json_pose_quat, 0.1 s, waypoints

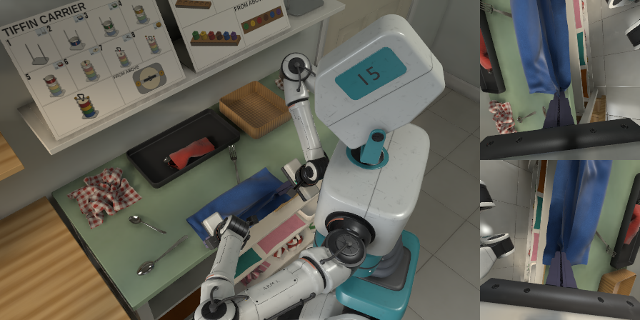R 304 -108 804, 46 -20 -87, 80 -34 50, 2. L 432 182 805, 46 -20 -87, -79 35 -50, 2. Base. Camera 51 764 1942, 29 -61 -74, -90 -43 0
{"right": {"position": [0.304, -0.108, 0.804], "rotation": [0.217, 0.807, 0.531, 0.140], "gripper": 0.002}, "left": {"position": [0.432, 0.182, 0.805], "rotation": [0.140, -0.528, 0.809, -0.216], "gripper": 0.002}, "base": [0.000, 0.000, 0.000]}

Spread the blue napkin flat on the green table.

{"right": {"position": [0.304, -0.108, 0.805], "rotation": [0.217, 0.807, 0.531, 0.139], "gripper": 0.000}, "left": {"position": [0.431, 0.182, 0.805], "rotation": [0.141, -0.528, 0.809, -0.216], "gripper": 0.003}}
